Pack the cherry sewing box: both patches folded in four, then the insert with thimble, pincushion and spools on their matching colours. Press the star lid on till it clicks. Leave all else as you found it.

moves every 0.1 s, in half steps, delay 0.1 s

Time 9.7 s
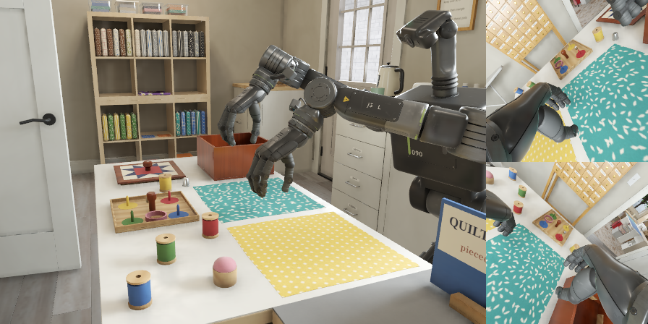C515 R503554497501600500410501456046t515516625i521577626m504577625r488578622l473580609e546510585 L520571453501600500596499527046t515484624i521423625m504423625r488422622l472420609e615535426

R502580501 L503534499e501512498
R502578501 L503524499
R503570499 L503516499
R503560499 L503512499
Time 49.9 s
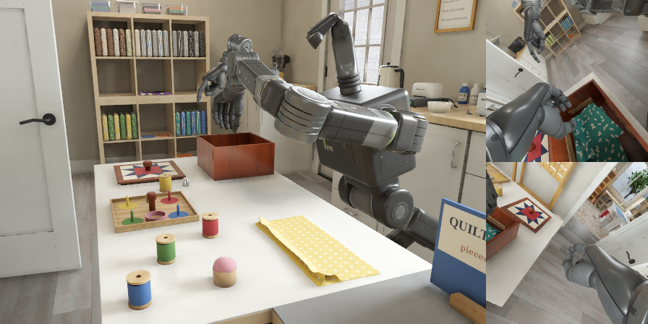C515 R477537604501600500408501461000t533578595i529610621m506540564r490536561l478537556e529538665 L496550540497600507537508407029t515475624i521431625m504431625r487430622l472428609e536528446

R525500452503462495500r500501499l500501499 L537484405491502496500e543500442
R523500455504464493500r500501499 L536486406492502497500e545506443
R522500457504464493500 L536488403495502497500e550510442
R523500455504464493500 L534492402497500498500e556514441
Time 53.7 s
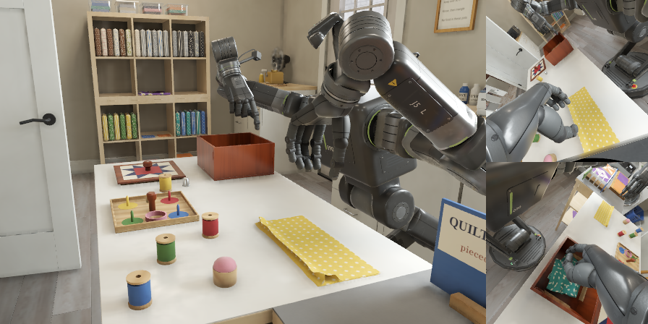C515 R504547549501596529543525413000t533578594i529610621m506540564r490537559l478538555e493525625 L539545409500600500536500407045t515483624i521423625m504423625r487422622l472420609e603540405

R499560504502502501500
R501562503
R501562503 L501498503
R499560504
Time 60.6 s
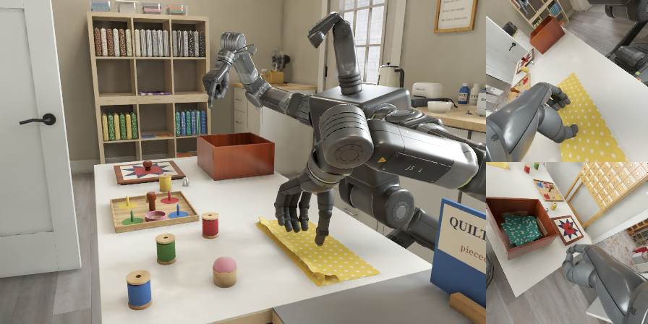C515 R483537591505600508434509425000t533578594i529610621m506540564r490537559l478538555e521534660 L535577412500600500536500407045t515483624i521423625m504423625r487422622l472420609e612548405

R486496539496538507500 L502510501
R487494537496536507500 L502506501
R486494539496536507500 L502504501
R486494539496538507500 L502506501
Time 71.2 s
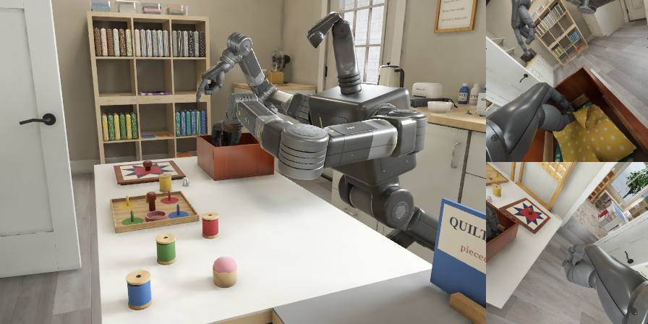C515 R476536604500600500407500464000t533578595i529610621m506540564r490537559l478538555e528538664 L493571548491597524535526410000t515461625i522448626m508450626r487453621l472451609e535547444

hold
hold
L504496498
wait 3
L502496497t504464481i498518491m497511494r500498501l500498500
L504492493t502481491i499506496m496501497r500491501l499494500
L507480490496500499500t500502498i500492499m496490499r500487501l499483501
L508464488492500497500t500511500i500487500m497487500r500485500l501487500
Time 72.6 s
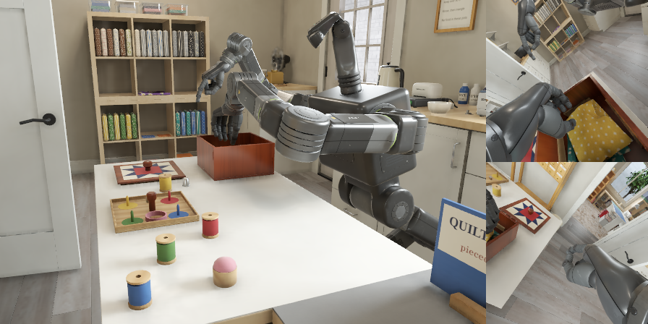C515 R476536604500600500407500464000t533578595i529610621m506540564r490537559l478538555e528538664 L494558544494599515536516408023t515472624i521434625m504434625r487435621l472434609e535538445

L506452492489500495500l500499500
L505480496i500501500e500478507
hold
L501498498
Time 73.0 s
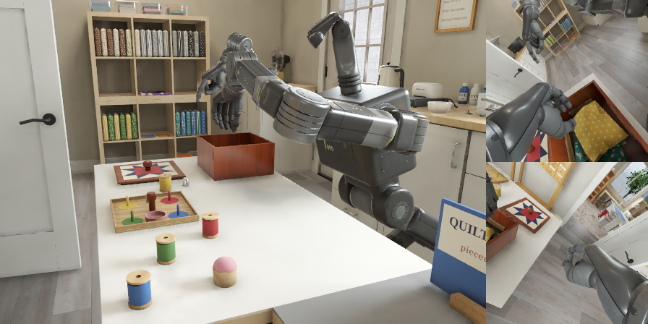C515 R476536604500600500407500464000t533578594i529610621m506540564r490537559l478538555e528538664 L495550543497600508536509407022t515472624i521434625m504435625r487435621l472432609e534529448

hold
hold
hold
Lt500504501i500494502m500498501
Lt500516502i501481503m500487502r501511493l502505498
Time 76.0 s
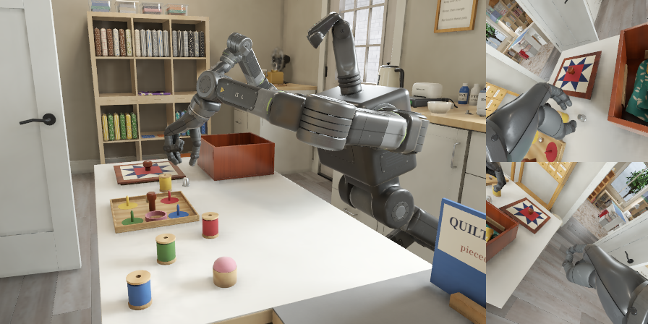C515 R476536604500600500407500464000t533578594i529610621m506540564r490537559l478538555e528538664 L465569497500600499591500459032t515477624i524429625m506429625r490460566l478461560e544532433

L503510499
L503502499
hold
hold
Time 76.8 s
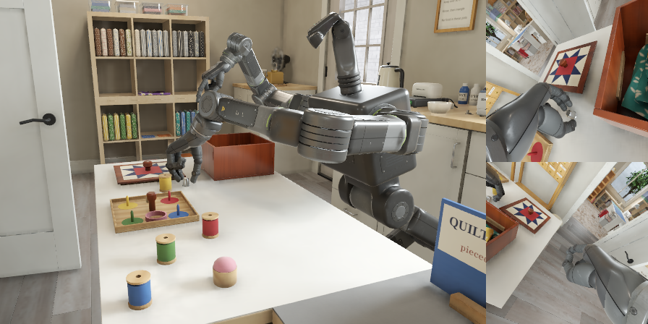C515 R476536604500600500407500464000t533578594i529610621m506540564r490537559l478538555e528538664 L466579498500600500591500459025t515473625i524432625m506433625r490460566l478460560e544536433

Lt500495500i500504500m500505500
Lt500496500i500504500m500505500
L503498499t500495500i500504500m500505500
Lt500497500i500504500m500502500
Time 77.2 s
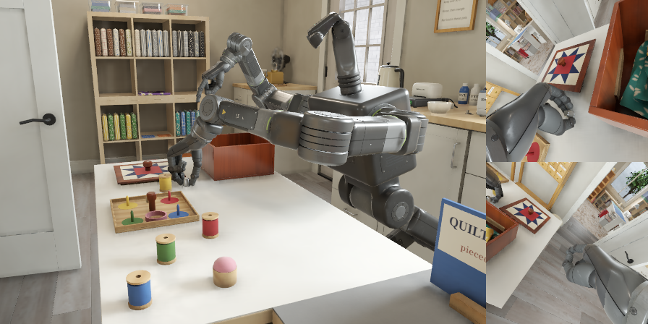C515 R477536604500600500407500464000t533578594i529610621m506540564r490537559l478538555e528538664 L466580498500600500591500459015t515468625i524437625m506439626r490460566l478460560e544537432

Lt500500499i500505500m500500499
Lt500500499i500505500
Li500505500
Li500502500
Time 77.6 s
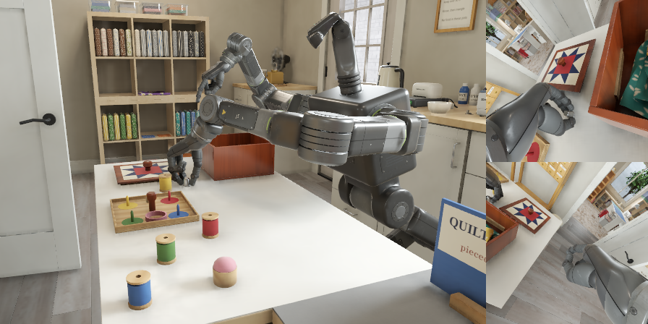C515 R476536604500600500407500464000t533578594i529610621m506540564r490537559l478538555e528538664 L466580498500600500591500459012t515468624i524443626m506439625r490460566l478460560e544537432

Lt500494499m500502500r500500499l501500499
Lt501492498i499502499m500503499r500500497l501500497
L503494499
L503484499t500493498i499504498m500505498r500500497l500500497
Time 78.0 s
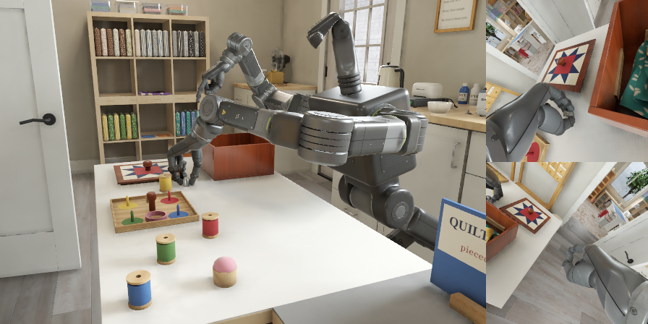C515 R476536604500600500407500464000t533578594i529610621m506540564r490537559l478538555e528538664 L466580498500600500591500459010t515466624i524444625m506439625r490460564l479460558e544537432

L501456498r500500497l500500498e499474504
L498430492500498500500r500500497l500500498
L487430469500488500500i500502499r500500497l500499498
L474448445500476500500
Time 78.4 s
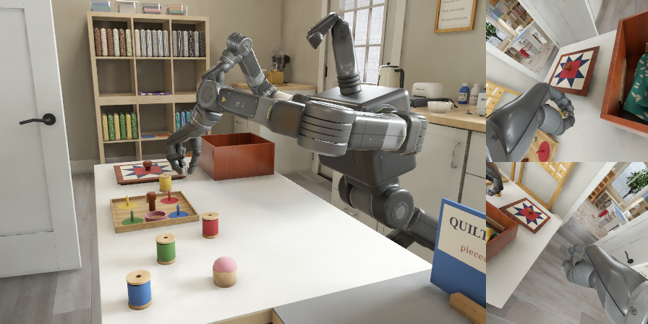C515 R477536604500600500407500464000t533578595i529610621m506540564r490537559l478538555e528538664 L465568496500600500593500463009t515466624i523444625m506439625r491460560l479460555e545531433

L465478423500468500500r500499498l500499498
L458500412502464501500
L456514411500462500500t500492498m500505498r499499498l500499498e505502496
L457514413500462500500l500499498e498500503
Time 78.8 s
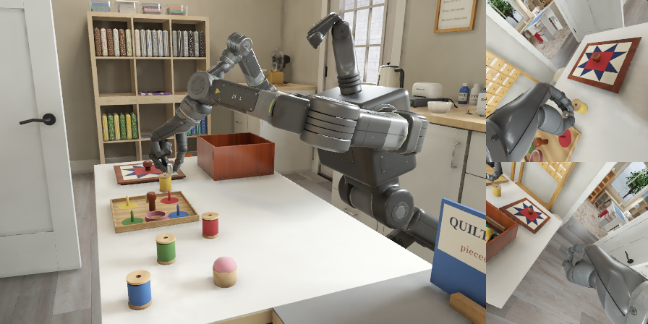C515 R476536604500600500407500464000t533578594i529610621m506540564r490537559l478538555e528538664 L457567481500600500599500484009t515466624i524444624m506439625r491459558l478459553e546530432

L458514415499462502500t500491498i499503500m500506498r500499498e494504506
L462520420499466502500t500491497i499503499e490508508
L477522448499478502500r500499499
L492518480m499507497r499498499
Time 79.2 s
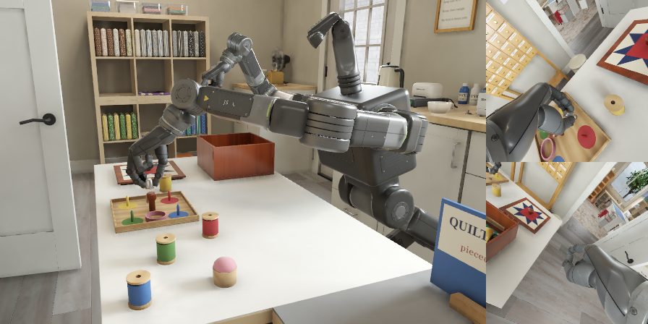C515 R476536604500600500407500464000t533578594i529610621m506540564r490537559l478538555e528538664 L449571464500600500600500509008t515465624i524445625m507439625r490458556l478458551e545531433

L502510497
hold
L503498499
hold
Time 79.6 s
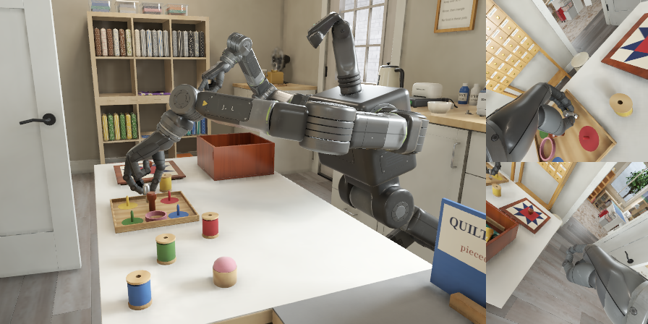C515 R477536604500600500407500464000t533578595i529610621m506540564r490537559l478538555e528538664 L448573463500600500599500511008t515465624i523445624m506439625r490457556l478458551e545532432

hold
L505500503
L507504507
L506510506
L503514502
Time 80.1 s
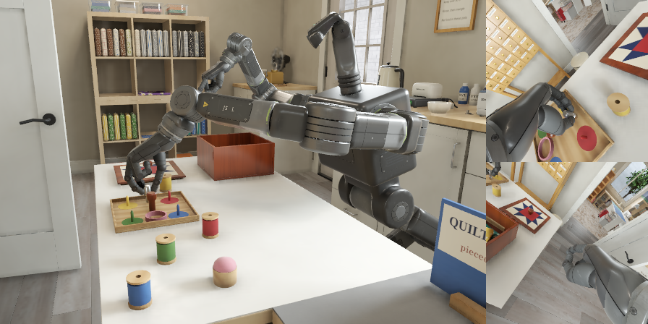C515 R476536604500600500407500464000t533578594i529610621m506540564r490537559l478538555e528538664 L449574464500600500599501511008t515465624i523445624m506439625r490457556l478458551e545532432

L503520499
L503522499
L503514499
hold
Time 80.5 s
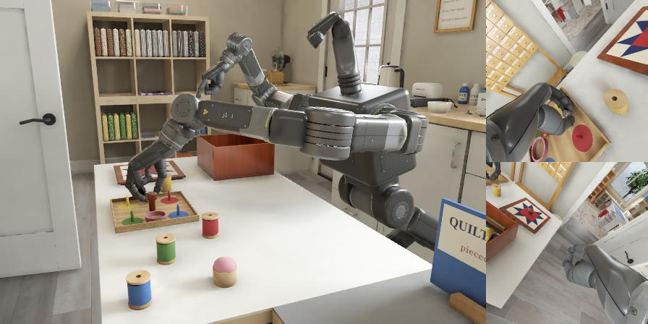C515 R476536604500600500407500464000t533578594i529610621m506540564r490537559l478538555e528538664 L449578464500600500599500511008t515465624i523445624m506439625r490457556l478458551e545535432

hold
L503496499t500493498i500502500m500505498
Lt500498499i500501500m500502499
L503494499t500501500i500499500m500499500
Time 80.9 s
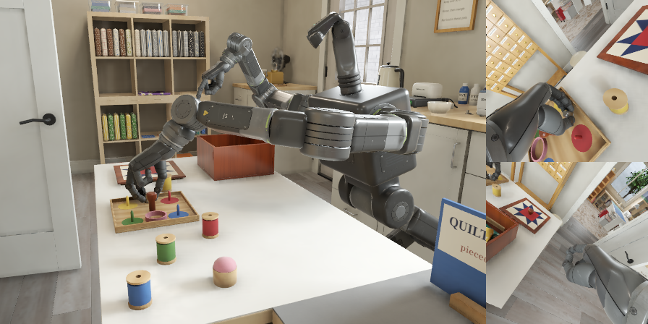C515 R476536604500600500407500464000t533578595i529610621m506540564r490537559l478538555e528538664 L449578464500600500599500511009t515465624i524444625m506439625r490457556l478458551e545535432

L503492499t500501500m500499500
L503482499t500502500i500498500m500498500
L504468498t500502500i500497500m500498500
L509446487500498500500t500505500i500492500m500495500r500501501l500501501
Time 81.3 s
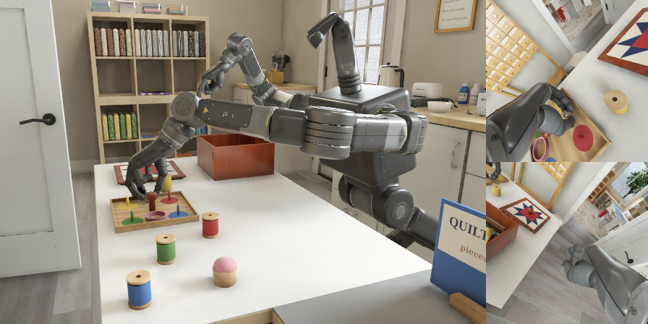C515 R476536604500600500407500464000t533578594i529610621m506540564r490537559l478538555e528538664 L449575464499600500599501511014t515468624i524442625m506437625r490457556l478458551e545534432

L520436470500496500500t500511500i500486500m500489500r500501502l500500503
L534448441500492500500t500515500i500482500m500485500r500502506l500501504e533474472
L549474420501490498500t500517500i500482500m500484500r500501504l501503504e552488455
L558490406501488498500m500490500r500501507l501502505e558500450
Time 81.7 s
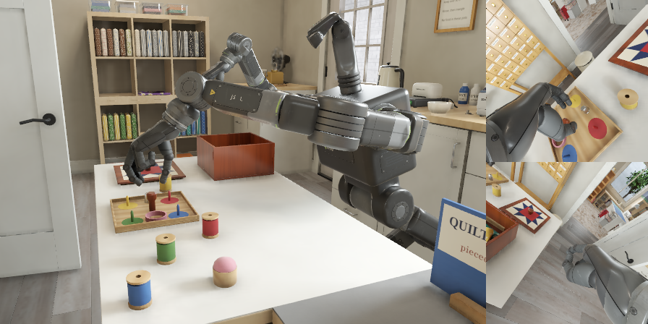C515 R477536604500600500407500464000t533578594i529610621m506540564r490537559l478538555e528538664 L455565454500600500599500516046t515483624i524423625m506421625r490459561l478460555e552529426

L558496402500486500500r500501505e562506450
L556498405500486500500e563506456
L557500408500488500500l501500502e563506460
L558498406500488500500r500500501
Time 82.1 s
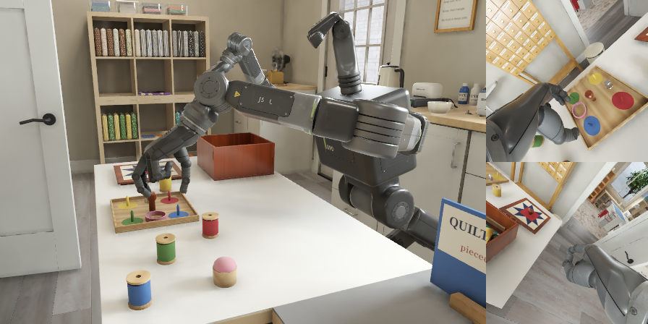C515 R476535604500600500407500464000t533578594i529610621m506540564r490537559l478538555e528538664 L467565433499600500597501525058t515490624i524417625m506416625r490460565l479461559e566530416

L557498403501488498500
L557498403501488498500
L559498405500486500500
L557498408498486499500e558504481
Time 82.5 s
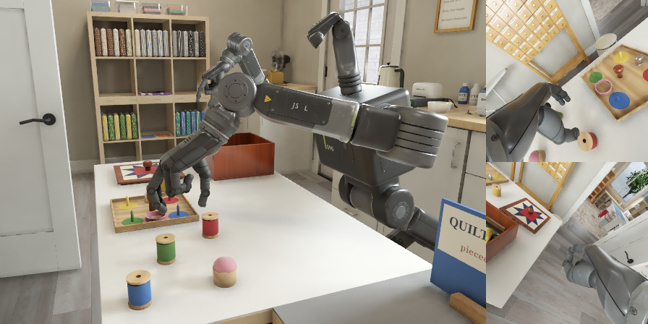C515 R477536604500600500407500464000t533578595i529610621m506540564r490537559l478538555e528538664 L478565416500600500594500533058t515490624i524417625m506416625r490460566l479461560e576532411

L558498406498488499500
L556496405500488500500
L556500405500488500500
L554502408500488500500
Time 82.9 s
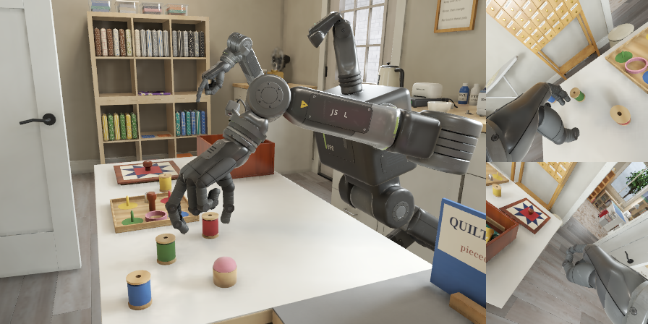C515 R477535604500600500407500464000t533578594i529610621m506540564r490537559l478538555e529538665 L489565396500600500591500542058t515490624i524417625m506416625r490460566l479461560e588534408

L549504420500488500500
L532510452
L514514483
L503510499498500499500
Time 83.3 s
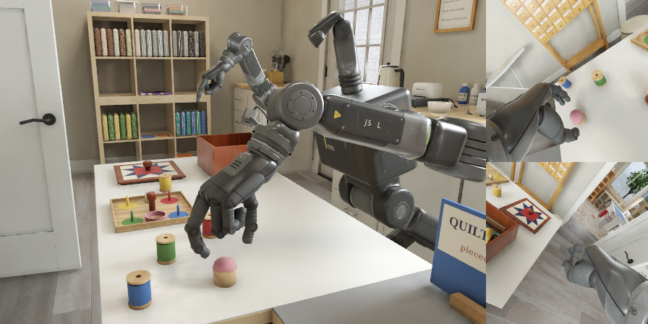C515 R477535604500600500407500464000t533578594i529610621m506540564r490537559l478538555e529538665 L498567382500600501588500547058t515490624i524417625m506416625r490460566l479461560e595536406

hold
hold
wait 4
L501498503
hold
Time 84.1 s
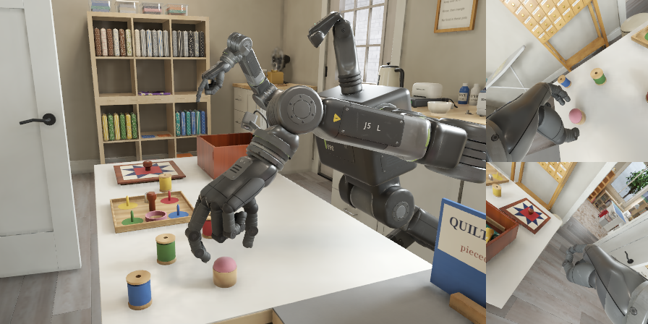C515 R477535604500600500407500464000t533578594i529610621m506540564r490537559l478538555e528538664 L498568382500600500588500547058t515490624i524417625m506416625r490460566l479461560e595537406

hold
hold
L498526499t500493500i500506500m500506500e503504499
L498550499t500488500i500512500m500511500e501506498
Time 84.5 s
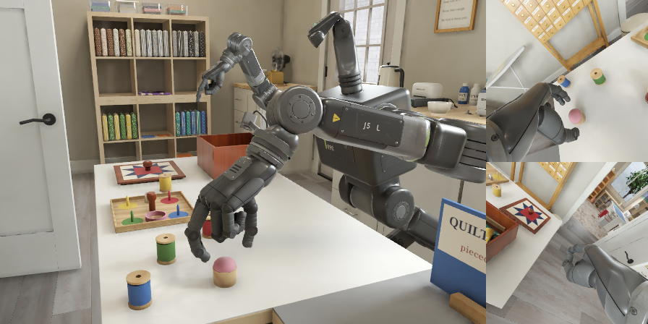C515 R477535604500600500407500464000t533578594i529610621m506540564r490537559l478538555e528538664 L497569382500600500588500547057t515489624i524417625m506417625r490460566l479461560e595537406

L499546497t500488500i500512500m500512500e501512498
L501524498t500490500i500510500m500511500e503508499
L503512499t500499500i500500501m500501500l500500499
Lt501493499i499502500m500503499r500500498l500500498
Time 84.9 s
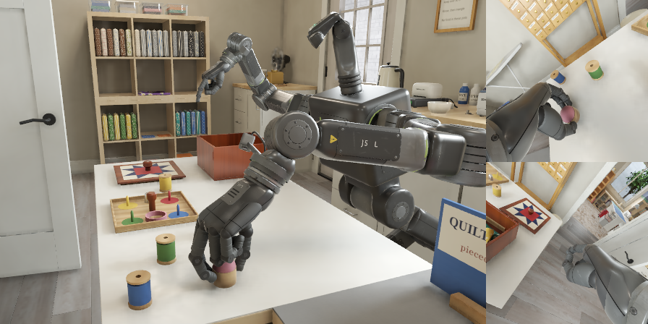C515 R477535604500600500407500464000t533578594i529610621m506540564r490537559l478538555e528538664 L497577382500600500588500547032t515477624i524431625m506430626r490460566l479461560e596539406

Lt501485496i499506498m500506497r500500497l500500497
Lt501483496i499508498m500509497r500500497
Lt501482496i499510498m500511497r500500497l501499497
L502496501r500500497
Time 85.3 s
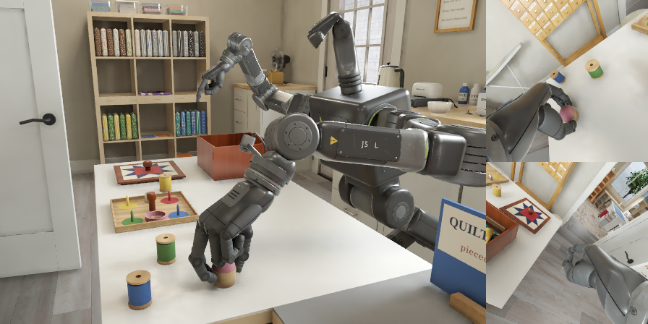C515 R477535604500600500407500464000t533578594i529610621m506540564r490537559l478538555e528538664 L497578382500600500588500547029t516475624i523431625m506430625r490460563l479461556e596539406

Lt500485496i499508498m500509497r500500497l501499498
L502492501t500488497i500506499m500507498r500500497l500500498
L502466501l500500498
L497440508500498500500r500499497l500500498
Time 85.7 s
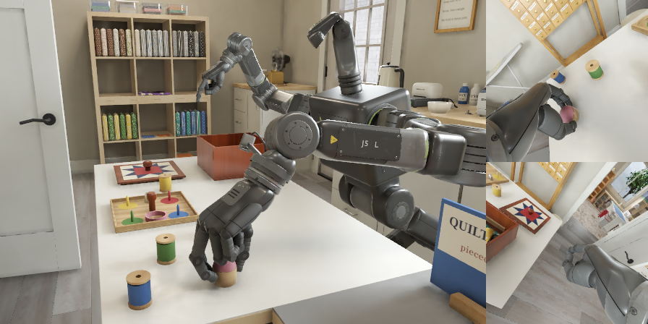C515 R477535604500600501407500464000t533578594i529610621m506540564r490537559l478538555e528538664 L497575382500600500588500547029t515476624i524432625m506430625r490460559l479460553e596538406

L481438533500490500500l500499498
L462456561500484500500
L446478582500480500500t501486497r500499499l500499499
L439494592500476500500t501484496i499507498m500508497e435478519
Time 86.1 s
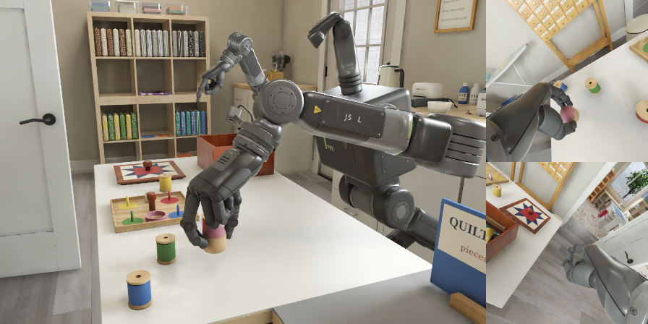C515 R477535604500600501407500464000t533578594i529610621m506540564r490537559l478538555e528538664 L490566392500600500583500556029t515475624i524432625m506430625r490459557l478459552e588534408

L437502595500476500500t501482495i498508498m500509497r500499499e426476525
L440502594500476500500t501481495m500510497r500499499
L441506593500476500500
L440506594500476500500r499499499
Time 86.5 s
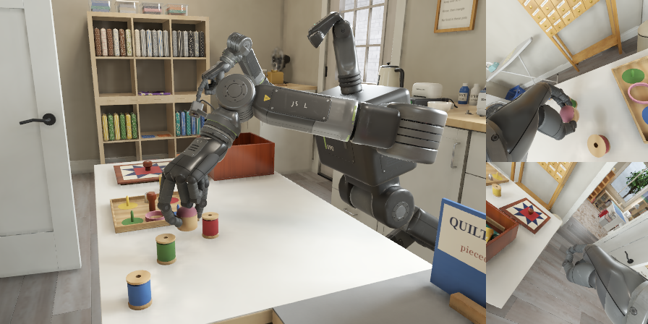C515 R476536604500600500407500464000t533578594i529610621m506540564r490537559l478538555e528538664 L478567410500600500573500569029t515475624i523432625m506430625r490458556l478458551e576531412

L440504594500474500500e408486554
L440504594500474500500e409482564
L442504591500476500500t501484496i499507498m500509497
L450508579500480500500t501488497i500505499m500507498
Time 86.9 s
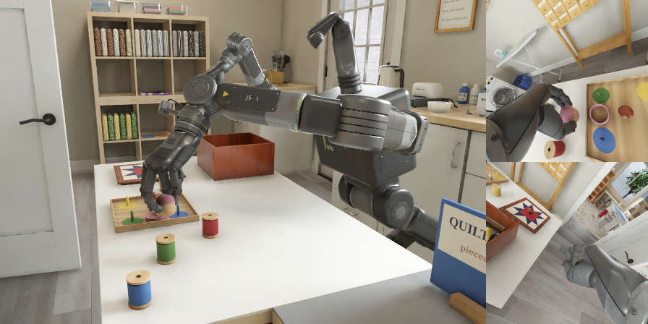C515 R476536604500600500407500464000t533578594i529610621m506540564r490537559l478538555e528538664 L464568430500600500559500581029t515475624i523432625m506430625r489457556l478458551e557528422

L469516549500488500500
L488518518
L501510498501498503500t501486497i499506499
Lt501487497
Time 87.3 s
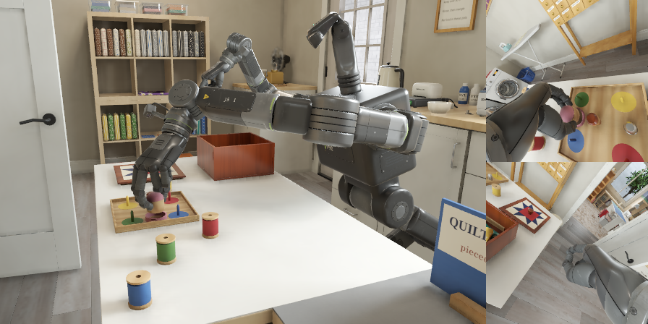C515 R476536604500600500407500464000t533578594i529610621m506540564r490537559l478538555e528538664 L458572438500600500552500585029t515475624i524432625m507430625r489457556l478458551e546529432

hold
hold
hold
L503498499
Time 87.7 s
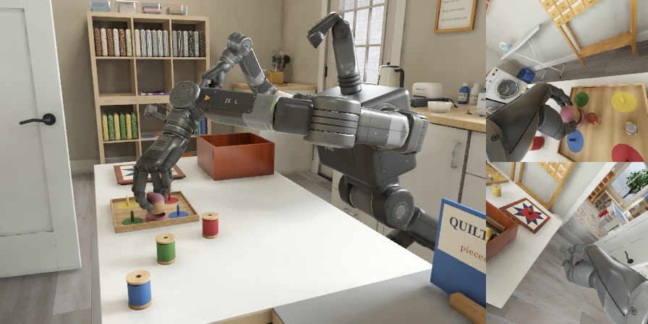C515 R476536604500600500407500464000t533578594i529610621m506540564r490537559l478538555e528538664 L458572439500600500552500585029t515475624i524432626m507430625r489457556l478458551e547529431

hold
hold
L504498498
hold
L504498498
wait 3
L503506499
L503514499
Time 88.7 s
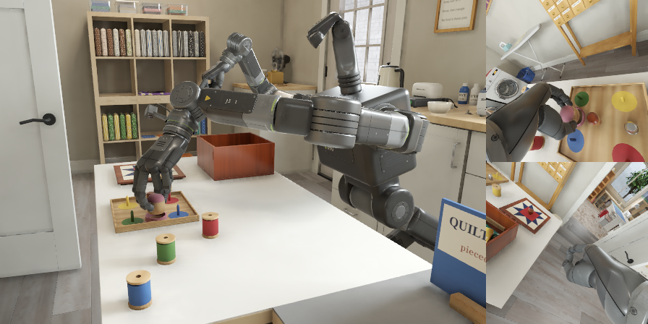C515 R476536604500600500407500464000t533578594i529610621m506540564r490537559l478538555e528538664 L459572438500600500552500585029t515475624i524432626m507430625r489457556l478458551e547529431

L503520499
L501518498
hold
L503502499
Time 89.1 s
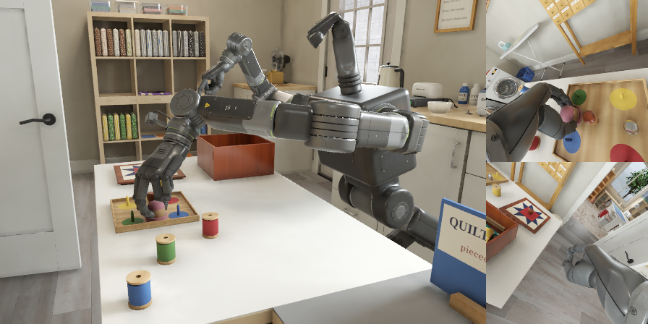C515 R476536604500600500407500464000t533578594i529610621m506540564r490537559l478538555e528538664 L458576438500600500552500585029t516476624i524432626m507430625r489457556l478458551e547531431

hold
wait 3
L503498499t500493499i500503499m500504499
L503496499t499500500i500501500m500501500
Lt500501500i500499500m500499500
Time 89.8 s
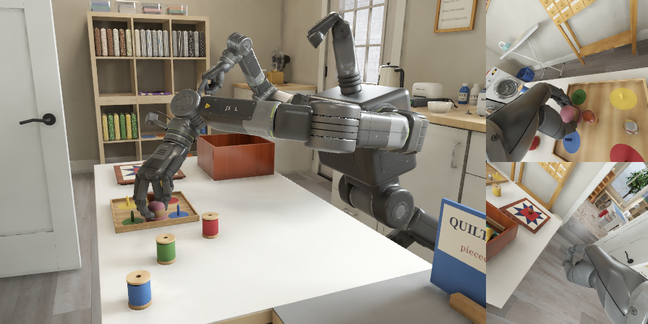C515 R476536604500600500407500464000t533578594i529610621m506540564r490537559l478538555e528538664 L459576438500600500552500585030t515476624i524432625m507430625r489457556l478458551e547531431

L501492498t500501500i500498500m500498500
L501480498500500500500t500501500i500497500m500497500
L501466503t500502500i500497500m500497500
L501446517500502500500t500508500i500491500m500492500r500501504l501502502e492470516
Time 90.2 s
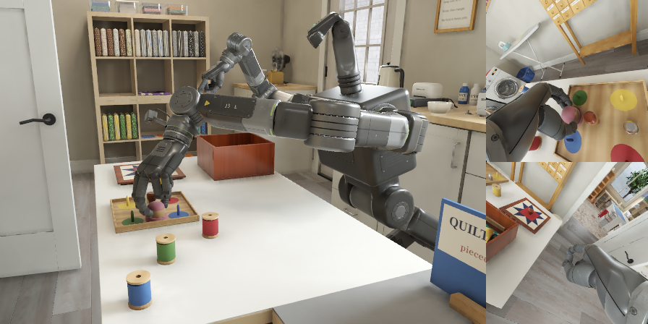C515 R476536604500600500407500464000t533578594i529610621m506540564r490537559l478538555e528538664 L458574438500600500552500585035t515478624i524429626m507427625r489457556l478458551e547531431

L499436533500506500500m500494500l501503503
L496452564500510500500r500502507l500502505
L493478594500514500500
L490496609500516500500r500500503l501500503e468490544
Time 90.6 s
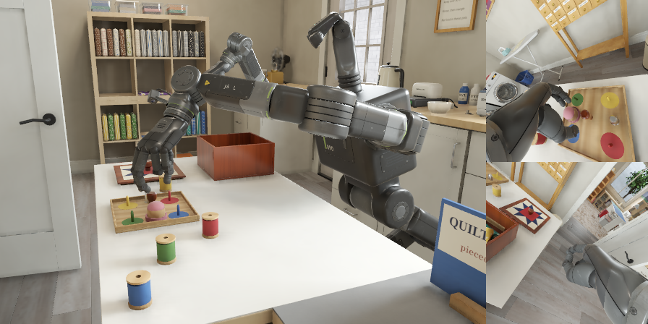C515 R477535604500600500407500464000t533578594i529610621m506540564r490537559l478538555e528538664 L457564449500600500557500582049t515485624i524421626m507421625r490459562l478461555e545525435

L491500607500516500500i499500500r500500502l501500502
L492500610500518500500r500500502l501500502
L493502608501518498500
L492504605500516500500r500500502l500500502
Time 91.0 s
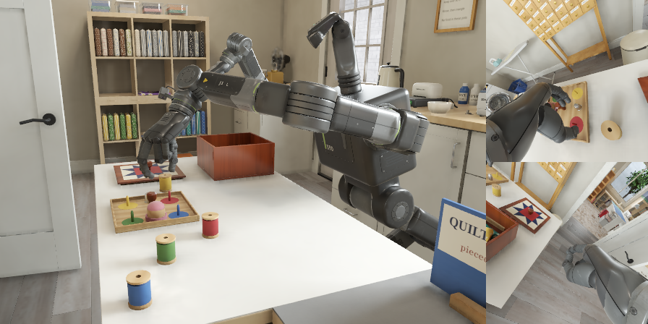C515 R476536604500600500407500464000t533578594i529610621m506540564r490537559l478538555e528538664 L455564472500600500567500575050t515486624i523421626m507421625r490459565l479461558e538524444

L493506594500514500500e473498554
L497512558
L500514522502504501500
L503512499
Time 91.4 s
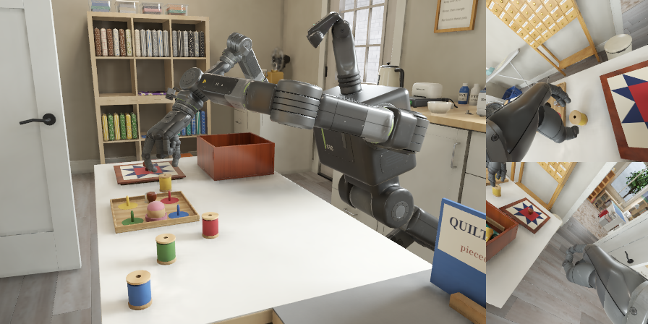C515 R476536604500600500407500464000t533578594i529610621m506540564r490537559l478538555e528538664 L453567489501600500573500569050t515486624i523421626m507421625r490459566l478461560e532525454

hold
L503498499
hold
hold
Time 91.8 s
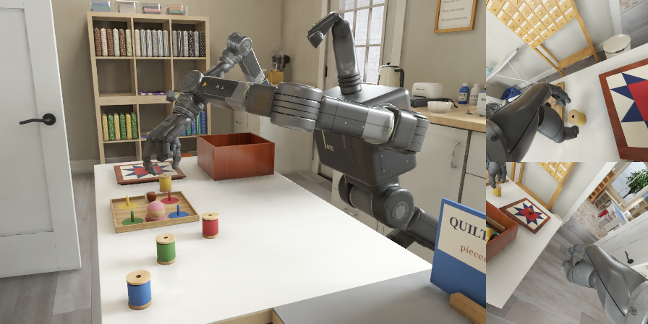C515 R476536604500600500407500464000t533578595i529610621m506540564r490537559l478538555e528538664 L453568488500600500573500569050t515486624i523421626m507421625r490459566l478461560e533525454

hold
L504524498t500497500i500503500m500503500
L506546499t500491500i500509500m500509500
L506540499t500488500i500512500m500512500
